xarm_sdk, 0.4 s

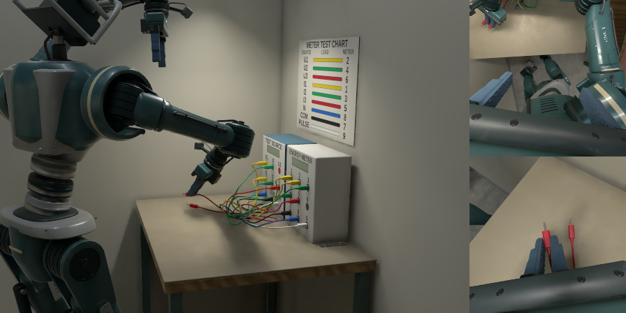R 485 -39 71, -13 58 -80, 98 22 0, 11. L 257 -132 507, -8 -12 -99, -76 -63 14, 110. Base. Camera -770 -1243 520, 76 62 -19, 63 -77 1
right.set_servo_cartesian([485.2, -38.8, 70.9, -179.9, -36.4, 102.7])
right.set_gripper_position(83)
left.set_servo_cartesian([256.7, -131.7, 506.9, 172.1, -2.6, -49.8])
left.set_gripper_position(850)
base.move(0.0, 0.0, 0.0)

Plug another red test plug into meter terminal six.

right.set_servo_cartesian([452.5, -131.1, 139.6, -179.4, -19.3, 93.9])
right.set_gripper_position(0)
left.set_servo_cartesian([256.6, -131.7, 506.9, 172.1, -2.6, -49.8])
